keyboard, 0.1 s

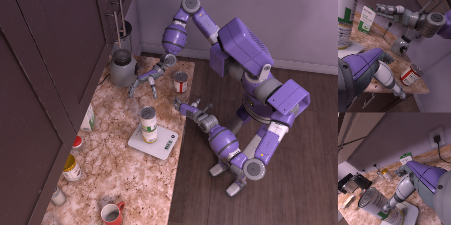R -126 1149 939, -8 40 -91, -100 -3 8, 96, tips 15 -12 123, 22 105 124, 4 106 125, -12 107 122. L 96 1270 1009, 7 39 92, 100 0 -8, 96, tips 15 13 123, 21 -106 124, 4 -106 126, -13 -107 122. Camera 1377, 0 81 59, 100 0 0

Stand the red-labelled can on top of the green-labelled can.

R> a21 r4 w11 i1 e1 j1 L> a10 f3 w20
